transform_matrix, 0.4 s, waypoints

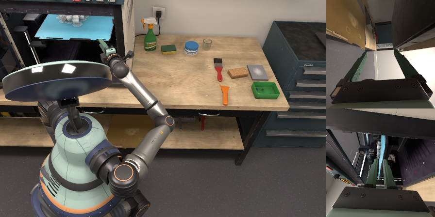R 379 311 823, 27 96 -2, -1 -2 -100, 14. L 251 278 167, 95 -31 -5, 4 -2 100, 80. Camera -155 -569 1488, 50 44 -74, 70 -71 5
right matrix: 0.962 -0.007 0.274 0.379 -0.274 -0.023 0.961 0.311 0.000 -1.000 -0.024 0.823; gripper: 0.014
left matrix: 0.308 0.044 0.950 0.251 0.951 -0.022 -0.308 0.278 0.008 0.999 -0.048 0.167; gripper: 0.080

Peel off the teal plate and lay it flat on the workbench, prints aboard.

right matrix: 0.962 -0.001 0.275 0.399 -0.275 -0.011 0.961 0.350 0.002 -1.000 -0.011 0.816
left matrix: 0.308 0.043 0.950 0.251 0.951 -0.022 -0.308 0.278 0.008 0.999 -0.048 0.168
